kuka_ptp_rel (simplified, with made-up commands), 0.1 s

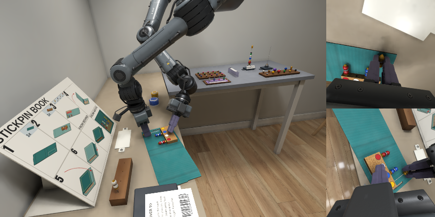R joints 43 -9 -112 64 3 -62 53, 414 192 36, 68 19 -70, 67 -54 50, 0. L joints 64 6 -107 45 -67 -2 -67, 489 119 18, -15 5 -99, -32 -95 0, 12. Torso joints 727. Base. Camera 748 651 453, -49 -73 -48, -80 59 -8

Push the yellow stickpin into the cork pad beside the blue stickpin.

L: PTP_REL {A1 -0.03, A2 1.24, A3 0.34, A4 2.36, A5 -0.05, A6 -0.92, A7 0.88}
L: GRIP(0.0)
